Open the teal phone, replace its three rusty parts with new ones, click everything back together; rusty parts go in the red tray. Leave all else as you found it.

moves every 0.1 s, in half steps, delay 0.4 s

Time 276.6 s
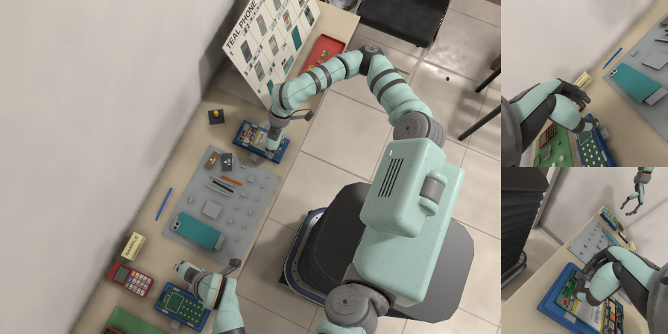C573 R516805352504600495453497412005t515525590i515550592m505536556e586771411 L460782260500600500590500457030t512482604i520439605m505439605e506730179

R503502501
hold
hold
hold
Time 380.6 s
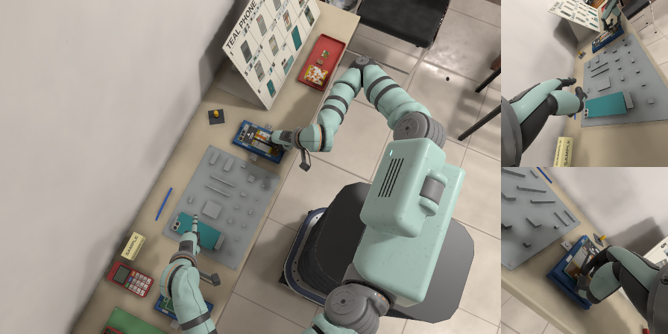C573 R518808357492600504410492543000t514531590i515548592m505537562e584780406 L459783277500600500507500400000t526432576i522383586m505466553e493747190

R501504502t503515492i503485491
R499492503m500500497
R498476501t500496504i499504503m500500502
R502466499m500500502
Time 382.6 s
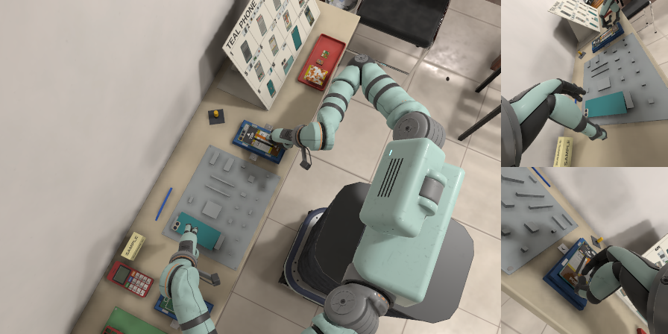C573 R518804357493600504410492543000t514531590i515548592m505537562e582778407 L459783277500600500507500400076t514504605i520413605m505417606e493747190

R508472523499480498500 L499514518502520499500
R514474531499474498500 L496520526502526499500
R520482535500470496500e566476524 L496526530500530500500m500504499
R524486537500468496500 L497528532501534502500t500495501i500502501m500501500
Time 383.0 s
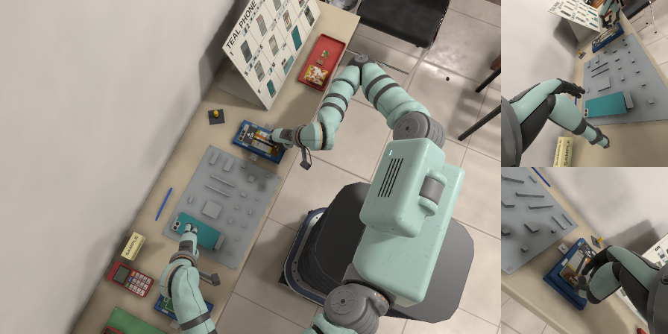C573 R519803357493600503410492542000t514531590i515548592m505537562e582778407 L459783277500600500506500400081t513510603i520411604m506410606e493747190

R526486541500468496500 L496526530501534502500t500485501i500507501m500506500
R528486542501466497500 L497524528500534500500t499500500i500499500m500501500
R528488542499466498500 L498524525502532499500
R529488544498468496500 L498522521502528499500t500508499i500496499
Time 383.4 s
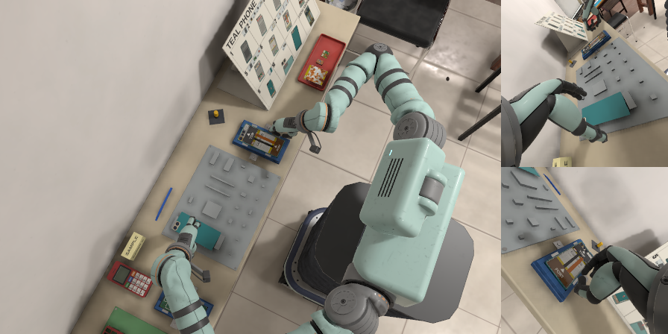C573 R522799364496600502403495523000t514531590i515548592m505537562e593772412 L458789283501600501485501401073t513504605i520418605m505417605e489753197

R528488542500468496500 L497522517501522502500
R523488536501472497500 L497530512501512502500
R516490526499480498500 L500536509500504500500
R510494513499490498500 L500524504
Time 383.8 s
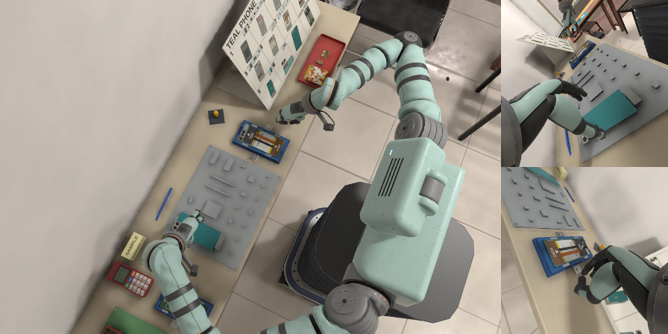C573 R528797373498600501400498498000t514531590i515548592m505537562e611763415 L457795289501600501460502408070t512501605i520419606m505418605e485759207

hold
hold
hold
hold
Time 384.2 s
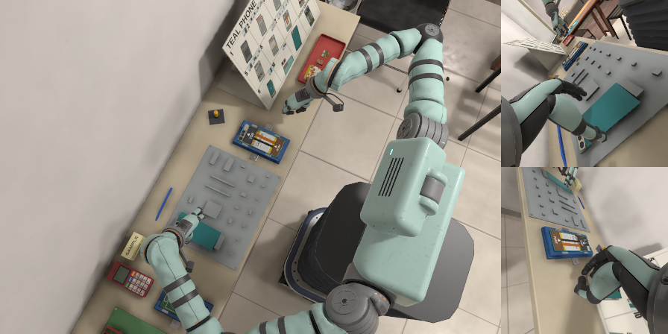C573 R532795380500600500402500480000t514531590i515548592m505537562e622754415 L456802292502600501453502412072t513503605i520418605m505418605e484764213

hold
hold
L501496497
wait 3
L504516498498500501500
L504534500497500503500
L503528501
L502512499
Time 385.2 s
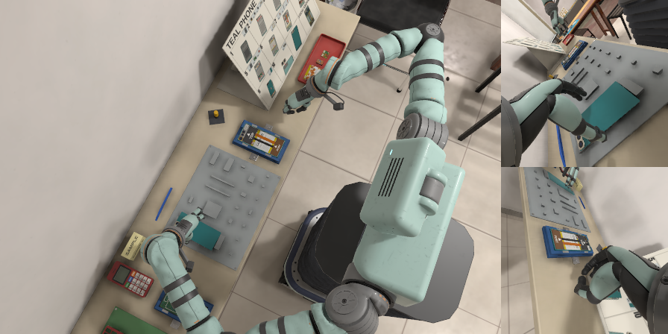C573 R532795380500600500402500480000t514531590i515548592m505537562e623753415 L456802292501600502453502412072t513503605i520418605m505418605e484764213

hold
L502500499
hold
L501498497
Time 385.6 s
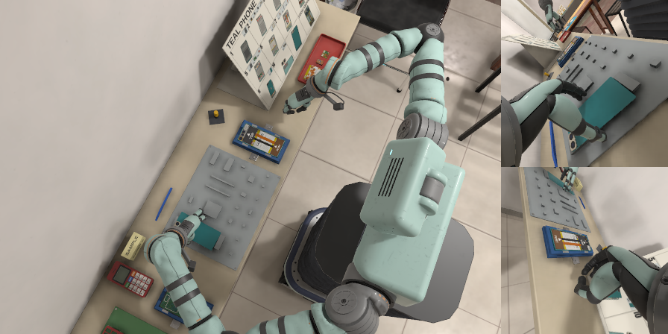C573 R532795380500600500402500480000t514531590i515548592m505537562e623753415 L456808292500600500453500412072t513503605i520418605m505418605e484767213

hold
hold
Lt500498500i500503500m500503500
Lt500496500i500505500m500505500
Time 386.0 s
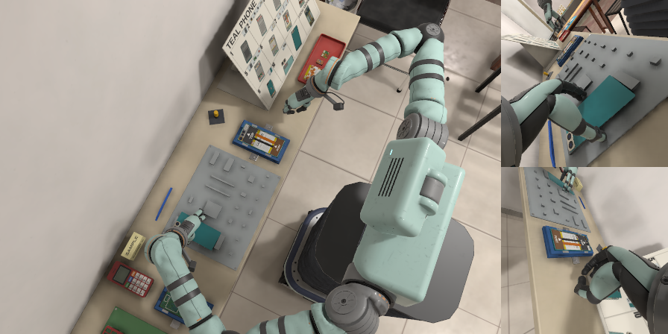C573 R532795380500600500402500480000t514531590i515548592m505537562e623753415 L456808292500600500453500412072t513503605i520418605m505418605e485767213

Lt500496500i500505500m500505500
Lt500496500i500505500m500505500
Lt500496500i500505500m500505500
Lt500496500i500505500m500505500
Lt500496500i500505500m500505500
Lt499500500i500501500m500501500
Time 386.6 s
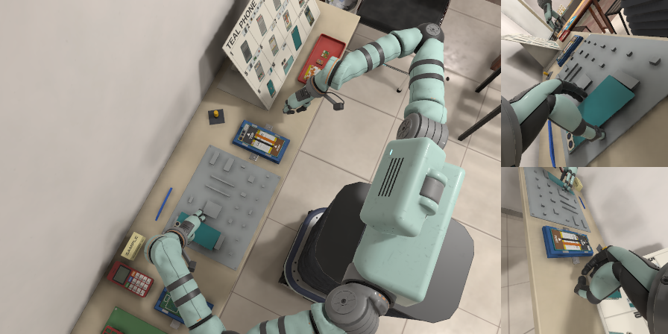C573 R532795380500600500402500480000t514531590i515548592m505537562e623753415 L456808292500600500453500412065t513500605i520423605m505422605e485767213

Lt500495500i500502500m500501500
Lt500491500i500503500m500503499
hold
Lt501491500i499505500m500505499
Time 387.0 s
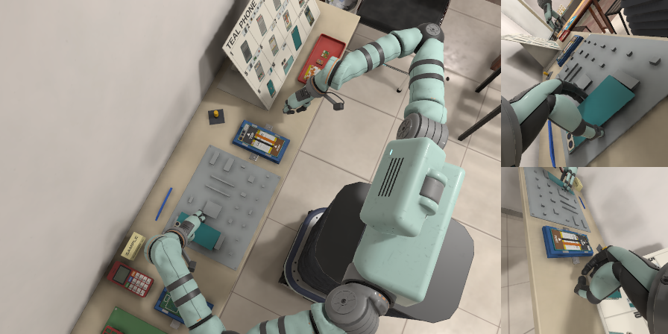C573 R532795380500600500402500480000t514531590i515548592m505537562e623753415 L456808292500600500453500412057t513497605i520427605m505427605e485767213

Lt501492500i499506500m500505500
Lt501492500
Lt501491500i500505500m500503500
Li500505500
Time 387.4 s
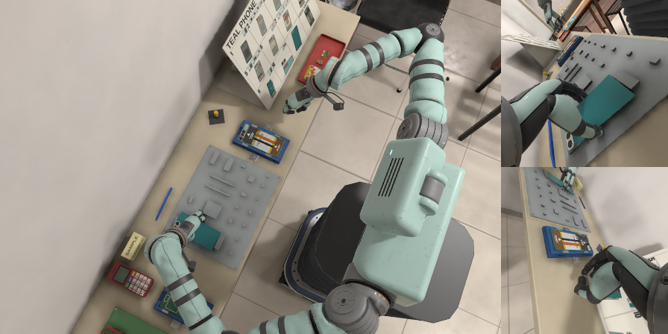C573 R532795380500600500402500480000t514531590i515548592m505537562e623753415 L456808292500600500453500412056t513496605i520428605m505427605e485767213

Lm500502500
L503494501t500491500
L503490501
L502486499
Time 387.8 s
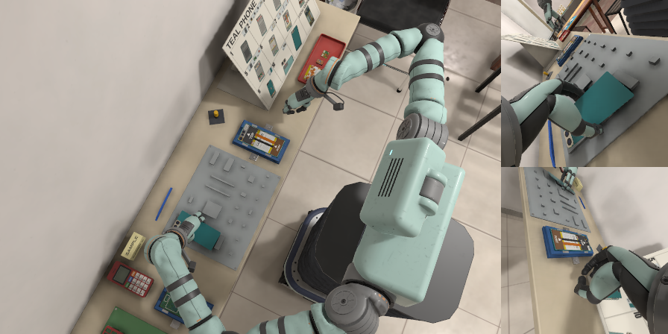C573 R532795380500600500402500480000t514531590i515548592m505537562e623753415 L456808292500600500453500412049t513494605i520431605m505433605e485767213

L502480499
L502474499
L502470499
L502476499
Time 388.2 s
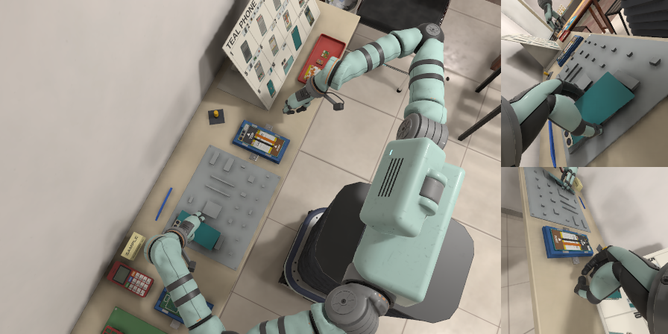C573 R532795380500600500402500480000t514531590i515548592m505537562e623753415 L456808292500600500453500412048t513494605i520431605m505435605e484767213

hold
hold
Lt502491500
hold
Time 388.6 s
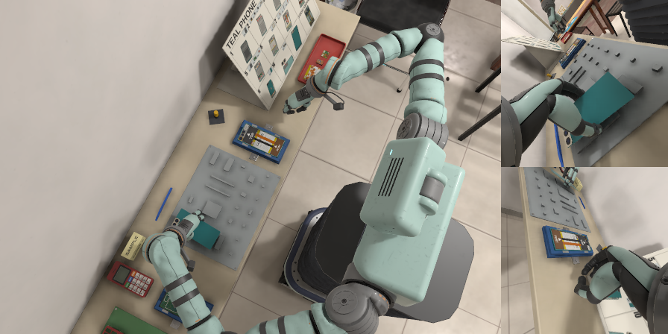C573 R532795380500600500402500480000t514531590i515548592m505537562e623753415 L456803292500600500453500412047t512493605i520431605m505435605e484764213

Lt501496500i500502500
L504500498t499500500i500501500
Lt499501500i500499500m500499500
L502498499t499502500i500499500m500498500
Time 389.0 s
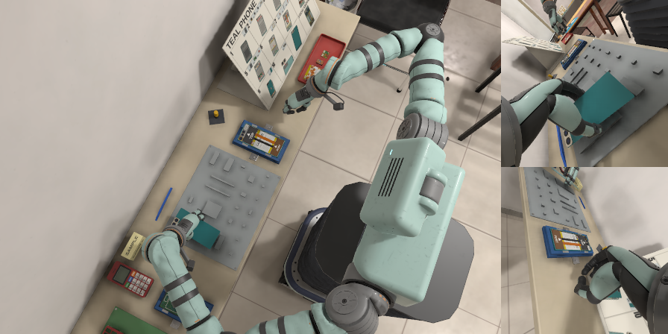C573 R532795380500600500402500480000t514531590i515548592m505537562e623753415 L456802292500600500453500412047t513493605i520431605m505435605e484764213

Lt500502500i500498500m500497500
Lt500503500i500497500m500496500
Lt500508500i500491500m500487500
Lt501508500i500490500m500486501
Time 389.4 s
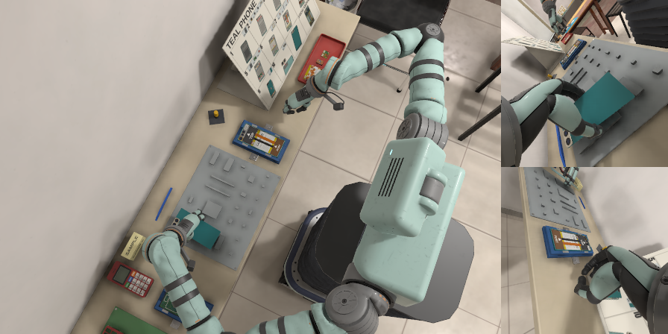C573 R532795380500600500402500480000t514531590i515548592m505537562e623753415 L456802292500600500453500412050t512495605i520430605m505434605e484764213

Lt501505499
hold
hold
L499502498498494501500
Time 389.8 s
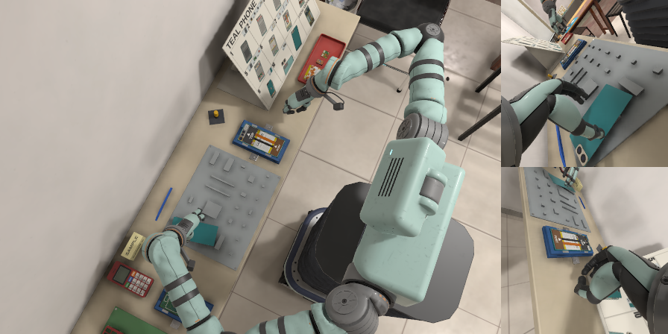C573 R532795380500600500402500480000t514531590i515548592m505537562e623753415 L456802292500600500453500412063t512500605i520423605m505425605e484764213

L497506499498486501500
L497508499500482500500
L498508496500482500500
L498508496500482500500
